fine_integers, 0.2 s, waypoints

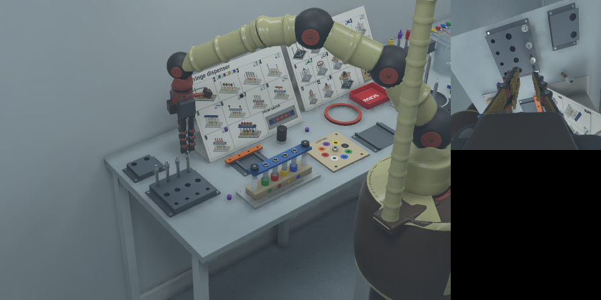R 592 473 169, 0 -1 -100, 98 -19 0, 28. Base. Camera -959 1381 1460, 66 -45 -59, -57 -82 -1
59151,47317,16863,24203,19991,-88,2807,0,0,0

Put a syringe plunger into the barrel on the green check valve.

60885,45686,15668,22463,21924,-105,2807,1,7,-1
